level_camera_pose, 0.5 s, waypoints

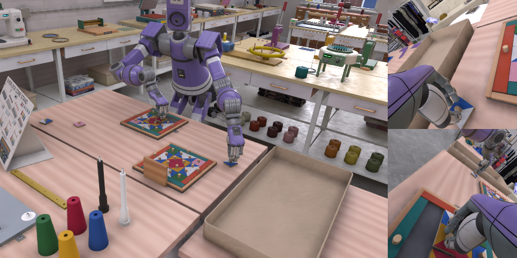R -124 733 1538, -1 100 -2, 75 0 -66, 6, tips 15 36 124, 24 55 126, 6 57 125, -10 41 65. L 213 741 1179, 0 100 0, -23 0 97, 16, tips 15 -31 124, 24 -62 125, 7 -62 125, -10 -40 66. Base. Camera 777, 3 46 89, 100 -7 0
R469683635499600498575500434006t500500500i500500500m500500500r500500500 L553685545500600500477500597016t500500500i500500500m500500500r500500500 B500500500

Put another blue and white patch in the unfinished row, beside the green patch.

R469686634499600498575500434004t500501500i500498500 L553688545500600500477500597001t500494500i500509500m500509500
